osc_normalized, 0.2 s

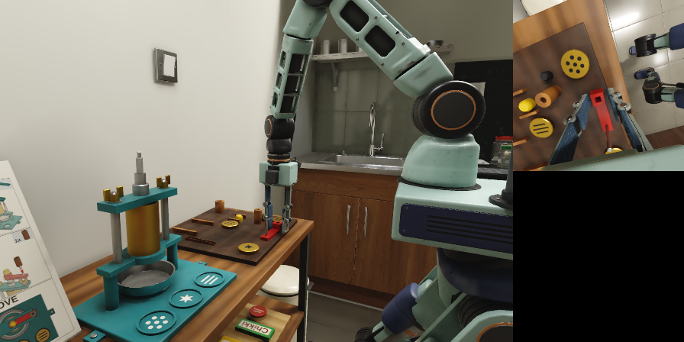R 415 -73 36, 0 -1 -100, -100 4 0, 38. Base. Camera 78 727 339, 45 -88 -17, -89 -46 1

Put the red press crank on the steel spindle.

[0.000, -0.001, -0.005, 0.000, 0.000, 0.000, 1.00, 0.000, 0.000, 0.000]
